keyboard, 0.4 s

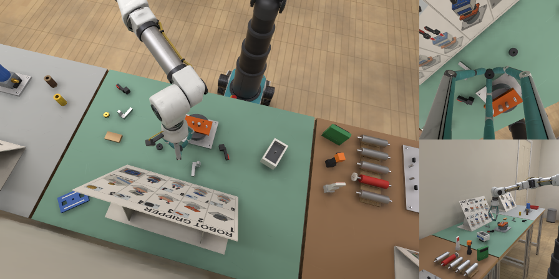R -89 806 305, 0 100 -1, -13 0 99, 18, tips 0 -15 199, 14 8 200, -13 8 199. Base. Camera 875, 2 92 39, 100 -2 0

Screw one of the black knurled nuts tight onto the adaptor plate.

> d12 r22 w70 q11 x15
